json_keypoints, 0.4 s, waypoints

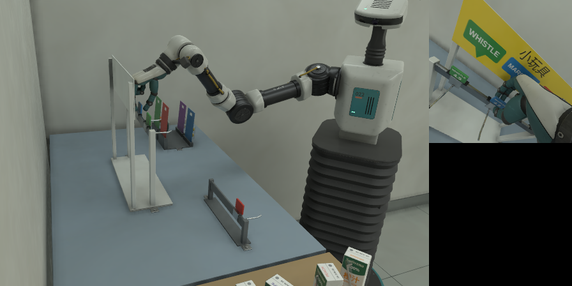R 551 -637 259, 12 -12 -99, 74 -65 17, 18, tips 15 30 124, 24 64 125, 6 63 125, -10 41 62, -21 39 57. Base. Camera 1495 33 606, -85 -37 -37, -42 91 6
{"arm": {"points": [536.9, -622.6, 377.7, 537.1, -624.3, 256.2, 565.6, -649.3, 262.7], "thumb": [14.6, 30.1, 123.8], "index": [23.9, 63.7, 125.1], "middle": [6.0, 63.5, 124.9], "ring": [-10.3, 40.9, 62.0], "little": [-21.3, 38.7, 57.3]}, "base": [0.0, 0.0, 0.000]}

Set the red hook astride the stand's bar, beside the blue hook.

{"arm": {"points": [532.2, -614.8, 411.7, 532.3, -616.4, 290.2, 561.0, -641.5, 296.7], "thumb": [14.6, 30.0, 123.8], "index": [23.9, 63.8, 125.1], "middle": [6.0, 64.1, 125.0], "ring": [-10.3, 40.9, 65.2], "little": [-20.7, 39.2, 58.9]}, "base": [0.0, -0.1, 0.000]}
